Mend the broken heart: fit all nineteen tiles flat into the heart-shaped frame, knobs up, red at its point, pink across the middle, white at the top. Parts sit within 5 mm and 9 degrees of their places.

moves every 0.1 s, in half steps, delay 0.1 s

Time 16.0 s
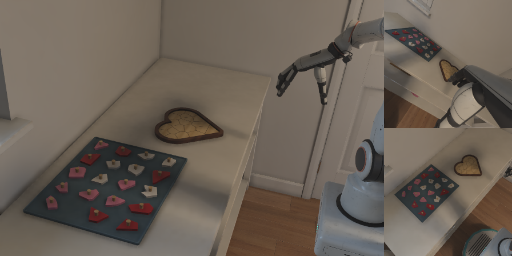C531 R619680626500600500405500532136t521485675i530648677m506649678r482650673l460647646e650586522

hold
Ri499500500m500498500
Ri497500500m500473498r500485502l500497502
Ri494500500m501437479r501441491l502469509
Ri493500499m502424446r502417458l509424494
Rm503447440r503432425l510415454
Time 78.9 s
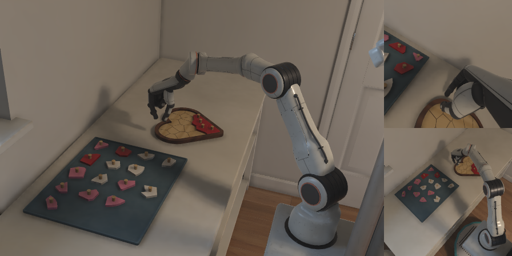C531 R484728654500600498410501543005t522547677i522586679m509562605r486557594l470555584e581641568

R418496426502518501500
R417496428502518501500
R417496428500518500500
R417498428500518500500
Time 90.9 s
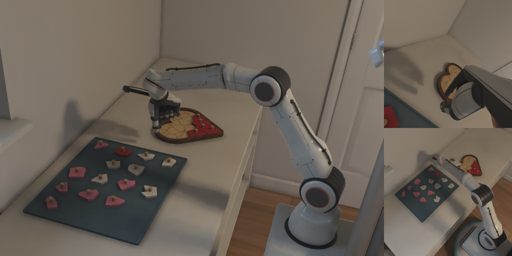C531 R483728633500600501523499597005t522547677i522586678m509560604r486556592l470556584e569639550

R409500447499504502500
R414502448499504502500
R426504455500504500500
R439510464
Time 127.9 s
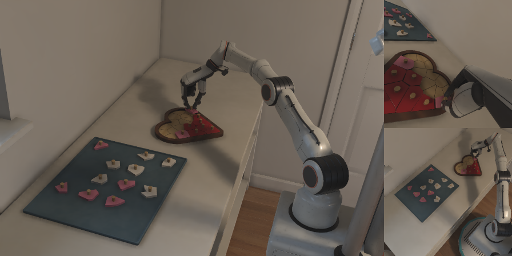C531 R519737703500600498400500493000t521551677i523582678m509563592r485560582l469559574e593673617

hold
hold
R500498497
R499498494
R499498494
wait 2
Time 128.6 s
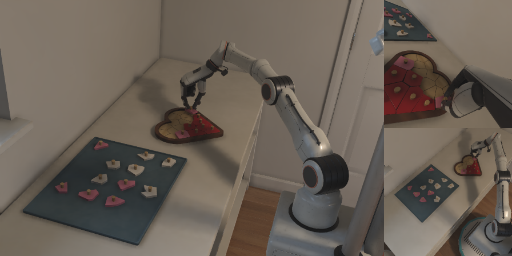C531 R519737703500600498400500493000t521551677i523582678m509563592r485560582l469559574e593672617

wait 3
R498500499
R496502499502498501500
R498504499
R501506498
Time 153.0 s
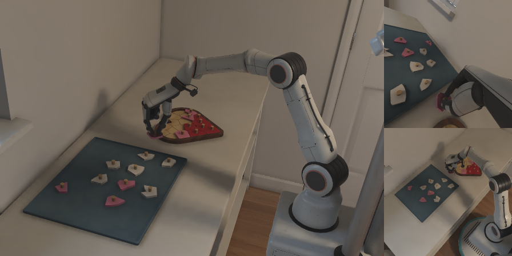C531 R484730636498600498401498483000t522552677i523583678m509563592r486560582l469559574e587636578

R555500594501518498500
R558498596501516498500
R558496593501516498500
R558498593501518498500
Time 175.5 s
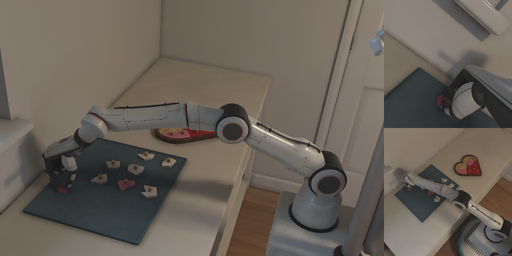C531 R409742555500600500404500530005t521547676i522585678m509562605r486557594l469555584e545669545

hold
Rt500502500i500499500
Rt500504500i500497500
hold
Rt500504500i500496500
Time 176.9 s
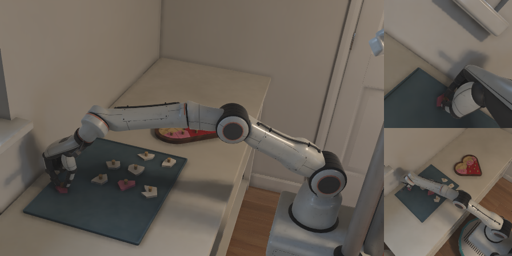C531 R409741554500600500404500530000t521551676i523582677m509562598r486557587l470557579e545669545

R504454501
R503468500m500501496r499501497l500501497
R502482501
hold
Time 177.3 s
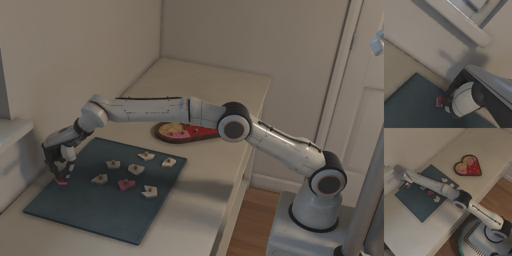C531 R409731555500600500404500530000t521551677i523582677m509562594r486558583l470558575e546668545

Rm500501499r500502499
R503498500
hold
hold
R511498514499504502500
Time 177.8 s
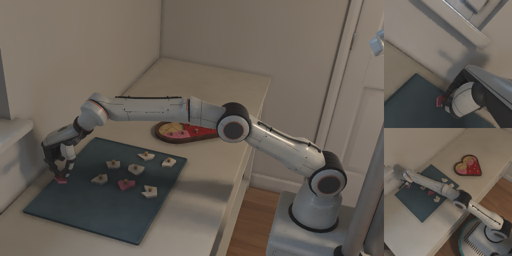C531 R409731555500600500404500530000t521551677i523582677m509564592r486560581l469559574e546668545

R523498529499508502500
R540496553500514500500
R554496570500520500500
R563496584500524500500
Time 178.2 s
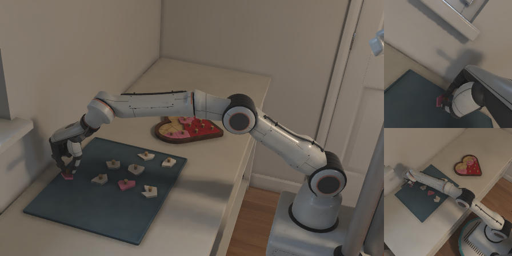C531 R415731563500600500407500537000t521551677i523582677m509564592r486560581l469559574e550661547

R566496587500526500500
R568498588500526500500
R568498591501526498500
R568496591501526498500
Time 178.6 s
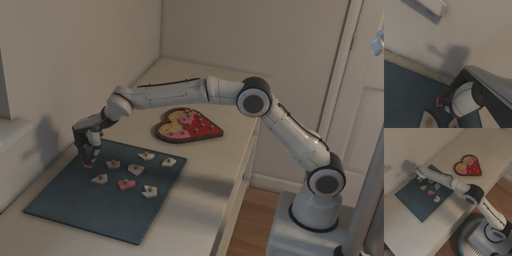C531 R429731582498600499416499554000t521551677i523582677m509564592r486560581l469559574e560648552

R566498590501524498500
R568498591501526498500
R566498587501526498500
R566496587501526498500
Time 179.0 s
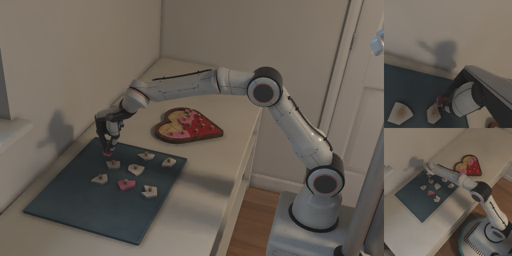C531 R443731601498600499428499570000t521551677i523582677m509564592r486560581l469559574e568642556

R565498589501526498500
R566498590501526498500
R565498588501524498500
R565498588501524498500
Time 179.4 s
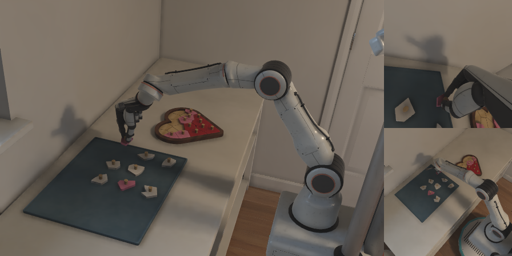C531 R457730621498600499443499582000t521551677i523582677m509564592r486560581l469559574e574638561

R566498590501526498500
R568496588501526498500
R566496587501526498500
R565498588501526498500
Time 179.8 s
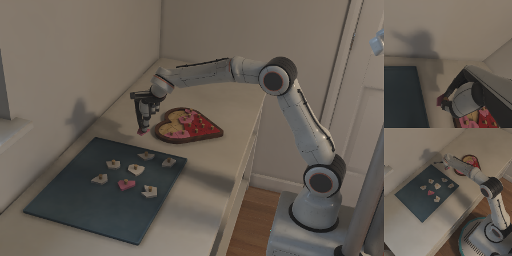C531 R471730640498600499460500592000t521551677i523582677m509564592r486560581l469559574e578636566

R565500588501526498500
R566500587501526498500
R566498587501526498500
R565496588501526498500
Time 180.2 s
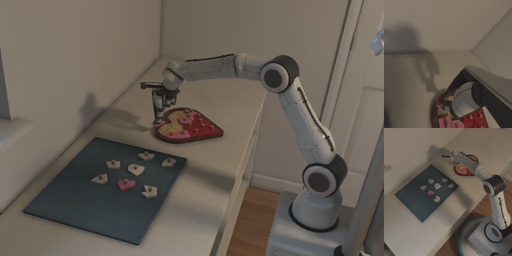C531 R486731660498600500479500598000t521551677i523582677m509564592r486560581l469559574e581637572

R564498586500524500500
R566498587500524500500
R566498587501526498500
R563498584501526498500
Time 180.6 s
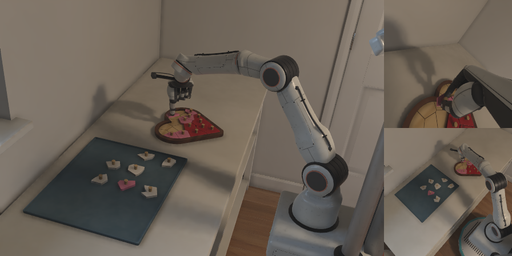C531 R500730680497600499498501600000t521551677i523582677m509564592r486560581l469559574e582640579

R561502580501524498500
R550514566503518500500
R538524549503514500500
R520528524501508498500
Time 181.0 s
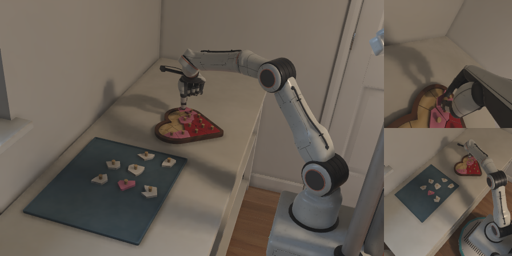C531 R512733696497600499514501599000t521551677i523582677m509564592r486560581l469559574e582645588

R505524507
R500514497503500500500
hold
hold
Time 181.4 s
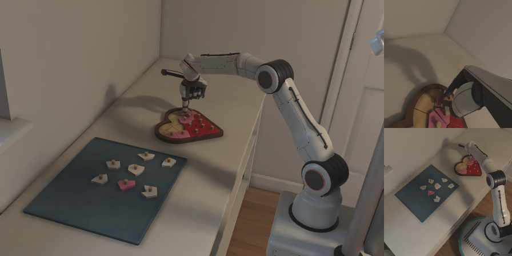C531 R513737698498600500516501599000t521551677i523582677m509564592r486560581l469559574e581647590

hold
hold
Rt500507498i500495499
hold
R498498496
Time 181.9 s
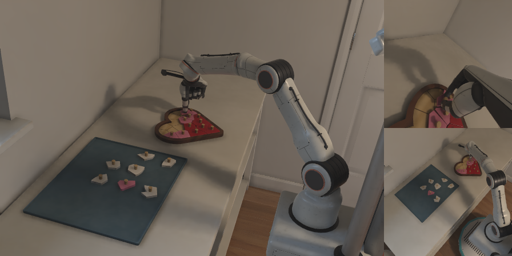C531 R513737698498600500516500599000t521551677i522582678m509564592r486560581l469559574e581647590

hold
hold
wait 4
R498496496500502500500
R494496495501504498500
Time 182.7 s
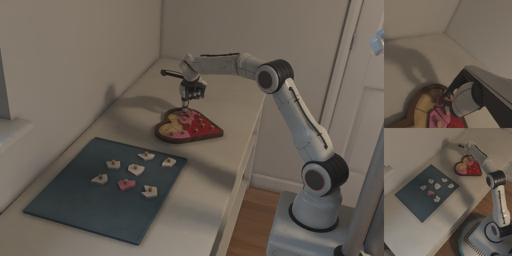C531 R513737698498600500516500599000t521552676i522583678m509564592r486560581l469559574e581647590

R495500496
R498502499
R503504500
R501506498
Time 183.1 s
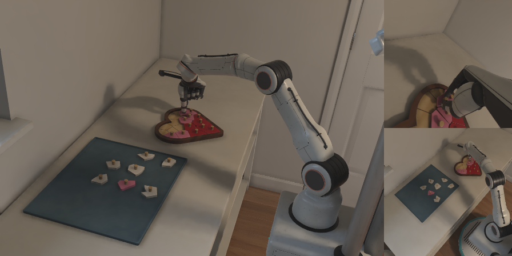C531 R512738697499600501518500598000t521552676i522583678m509564592r486560581l469559574e580648590

R501510498
R501508498
R505506497
R508502496
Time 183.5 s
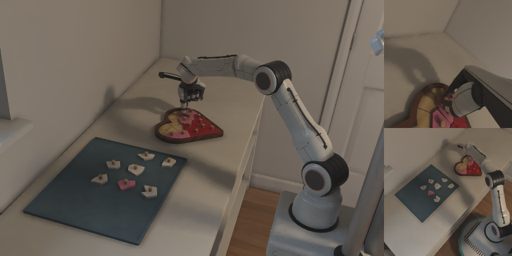C531 R512740697499600501518500598000t521552676i522583678m509564592r486560581l469559574e580648590

R510500498
R510500498
hold
hold
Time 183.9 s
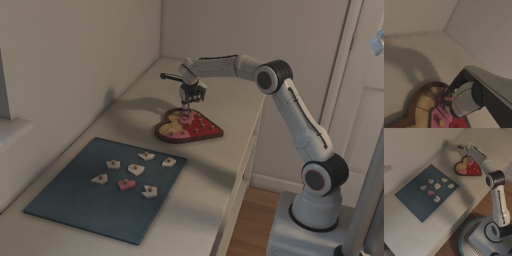C531 R513741697499600501518500598000t521552676i522582678m509564592r486560581l469559574e581647590

hold
R500498497t501503499i501497499
R498496499t501500500i500500501
Rt500499500i500501500
R501494498t500498500i500502500
R501482498t500498500i500502499
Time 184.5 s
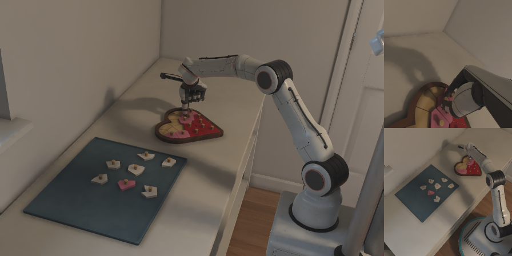C531 R513740697499600501518500598002t521551677i523584679m509564591r486560581l469559574e581648590

R499466494
R495448481500498500500t500498500i499501500m500500503r500499502l500499502
R487438462500494500500r500497505l500500504
R476450434500490500500m500497507r500496506l500499505
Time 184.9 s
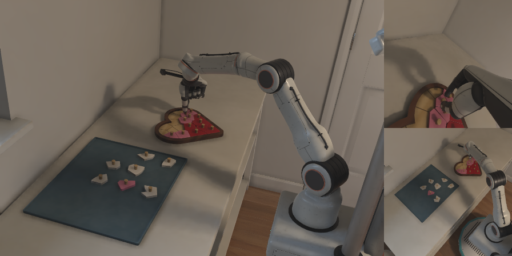C531 R513736696499600501518500598004t521549677i523585678m509564592r486560582l469559574e582645588

R467476411500488500500m499499505r500496505l500500505
R461492399501488498500r500498504l500499502
R463496400498488499500m500500503r500500503l500500502
R461498399498486499500m500500503l501500502
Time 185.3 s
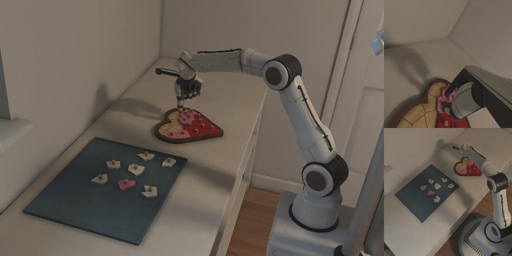C531 R506728678498600502509498600005t521547677i522586678m509562598r486555589l469558580e584638578

R463500403498486499500m500500503r500501502
R463500403497488500500m500500503r500501502l501499502
R464498401497488500500i501500500m499500503r500501502
R463498400498486499500m499500503r500501502
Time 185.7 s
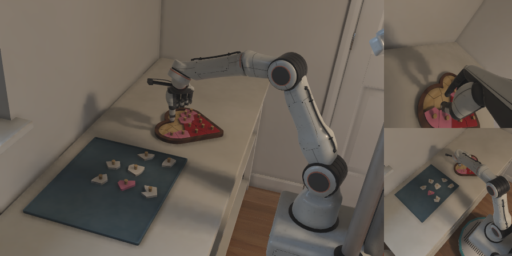C531 R497728657499600501499499600005t521547677i522586678m509562602r486556592l469557582e586633568

R461498402498486499500l500499501
R461500402497488500500
R463498403497488500500i499500500m501500501l501499501
R464498401497486500500
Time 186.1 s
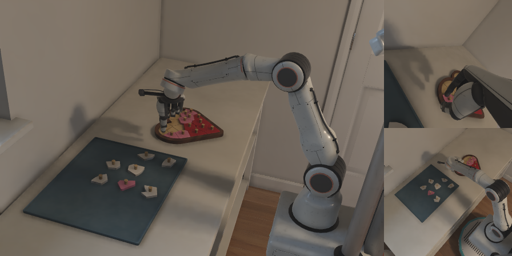C531 R489728635499600502489498599005t521547677i523586678m508561605r486557594l469556584e587630560

R463498400497486500500
R464500404498488499500
R463500403498486499500
R461498402497486500500
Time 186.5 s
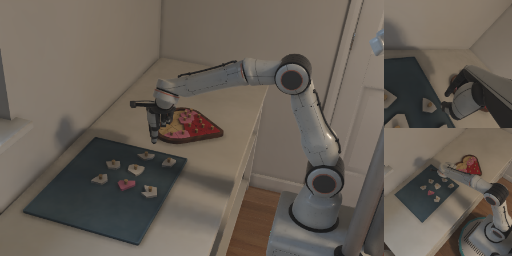C531 R481728613500600502480498598005t521547677i522586678m509561606r486557594l470555584e586629553

R464498401497488500500
R463498403497486500500
R464500404497486500500
R464500404497488500500
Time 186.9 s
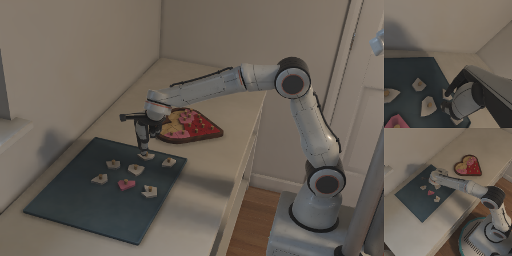C531 R472728591500600501470499595005t521547677i522586678m509561606r486557594l470555584e584629547

R463500406497488500500
R467504417497488500500
R476508434497490500500
R486514460497494500500
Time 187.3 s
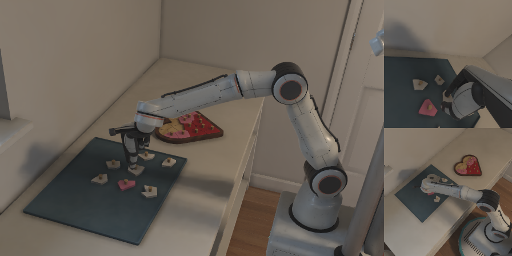C531 R464728570500600501461499592005t521547677i522586678m509561606r486557594l470555584e580632542

R494518482
R500512497
hold
hold
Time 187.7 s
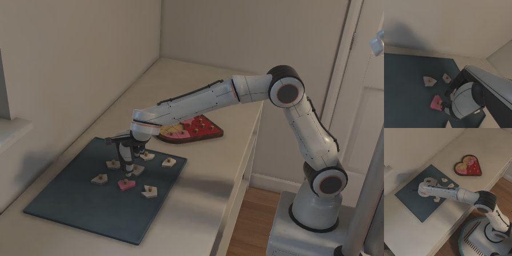C531 R462732565500600500459500591005t521547677i522586678m509561606r486557594l470555584e578633540

hold
hold
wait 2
R502498504
R503498505
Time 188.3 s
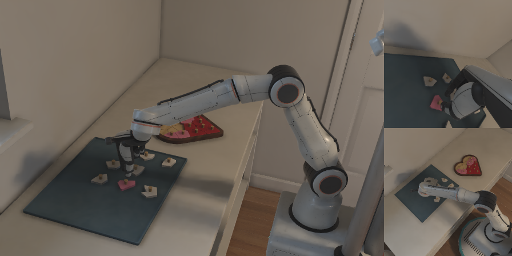C531 R462732565500600500459500591005t521547677i522586678m509561606r486557594l470555584e578633540

hold
hold
hold
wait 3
R503512497
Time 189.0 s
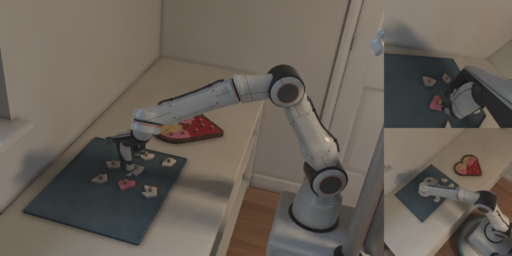C531 R462732565500600500459500591005t521547677i522586678m509561606r486557594l470555584e578633541

R502526494502498501500
R501534496
R501534498
R503530500
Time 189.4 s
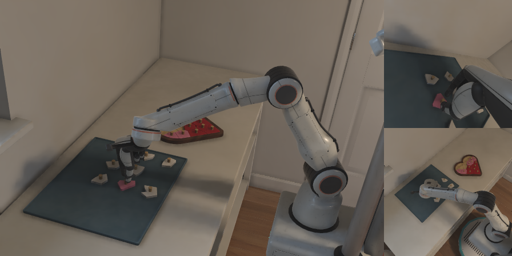C531 R462738564500600500458500591005t521547677i522586678m509561606r486557594l470555584e576634540

R503522500500500500500
hold
hold
R503502500t500503500i500497500
Rt500505500i500495500
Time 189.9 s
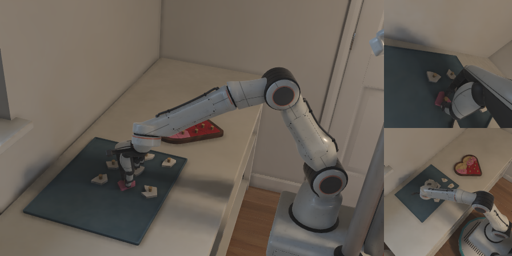C531 R462742564500600500458499591004t521547677i522585678m509561606r486557594l470555584e575635540

hold
Rt500505500i501494500
Rt501503499i501496499m500500499r500500499
Rt501506498i501493497m500500496r500500496l500501497
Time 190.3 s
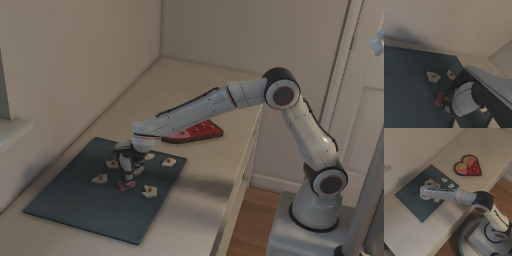C531 R462741564500600501458499591000t521551677i522583679m509561606r486557594l470555584e575635540

R504502501m500499495l501500496
R504492501t500508498i501492498m500500495r500500496l501501496
R503480500m500500495r500500496l501501496
R502462501m500500495r500500496
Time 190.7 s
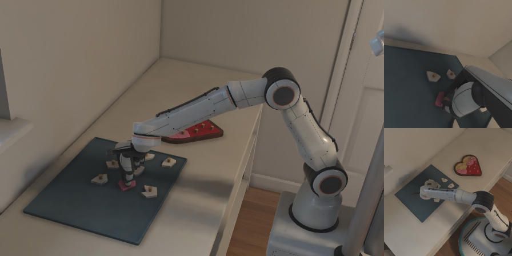C531 R462741564500600500458500591000t521551677i522582678m509561600r486557589l470556580e575635540

R502450501t501507498m500500496r500501496l500500497
R502452501m500500496r500501496l500501497
R502466501
R502484501t501508498m500501497r499501498l500501498
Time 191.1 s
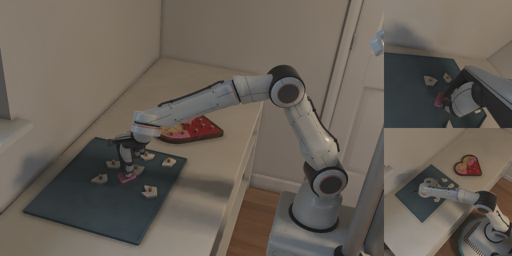C531 R462732564500600500458500591000t521551677i522581679m509562595r487558584l470558576e578633540

Rr499502498
hold
hold
R507496513500506500500
R513496529500512500500
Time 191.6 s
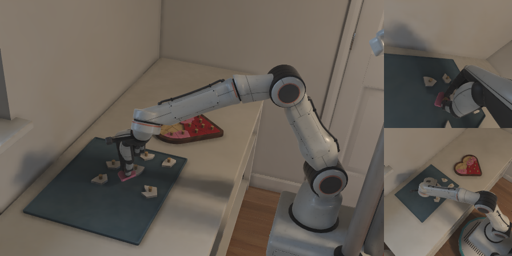C531 R462731564500600500458500591000t521551677i522581679m510563592r486559582l469558574e578633540

R522498552500520500500
R533498570502528501500
R537498581502534501500
R540498587500536500500
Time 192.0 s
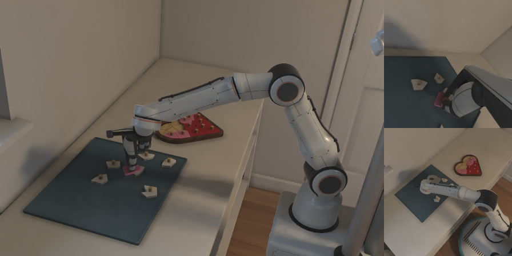C531 R466731574500600501472499596000t521551677i522581679m510563592r486559582l469558574e578632543

R541498590501538498500
R541498590501538498500
R539498588503538500500
R539500588503536500500
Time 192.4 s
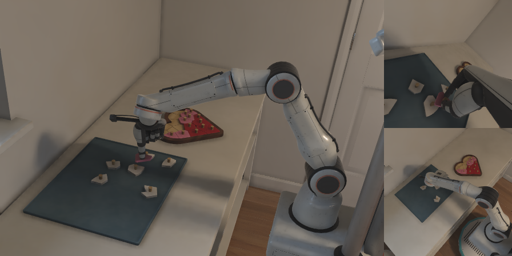C531 R474730594499600500500500600000t521551677i522581679m510563592r486559582l469558574e577633548

R539498588501536498500
R539498588501538498500
R541498590503538500500
R539500588502536501500
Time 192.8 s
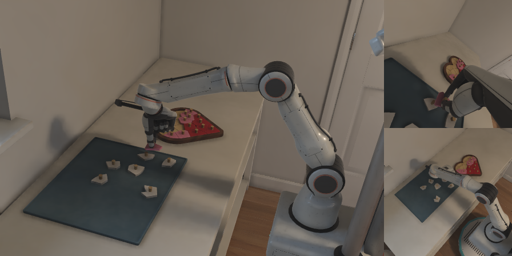C531 R483730613500600501528499596000t521551677i522581679m510563592r486559582l469558574e574636555

R539500588502538501500
R539498588501538498500
R539498588501536498500
R539498588502536501500
